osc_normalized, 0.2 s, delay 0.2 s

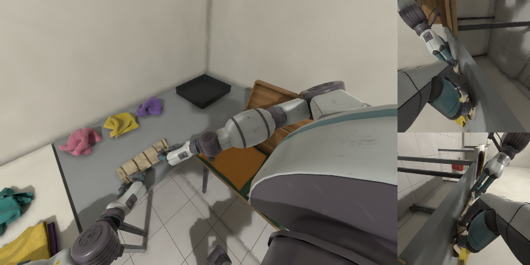R 572 -214 833, 87 -1 -50, 1 100 0, 22, tips 21 37 153, 30 79 154, 6 78 154. L 556 4 833, 87 0 -50, 0 100 0, 21, tips 21 -37 153, 30 -79 155, 6 -79 155. Base. Head -45 48. Camera 186 -56 1408, 47 -47 -74, -71 -71 0

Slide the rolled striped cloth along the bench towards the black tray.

[-0.061, -0.025, 0.027, 0.000, 0.059, 0.007, 0.52, 0.000, -0.025, 0.000, 0.000, 0.022, 0.003, 0.000, 0.027, 0.000, -0.061, 0.024, 0.025, -0.005, 0.044, -0.007, 0.53, 0.000, 0.029, 0.000, 0.000, -0.026, 0.000, 0.000, -0.029, 0.000, 0.000, 0.000, 0.000, 0.000, 0.000]
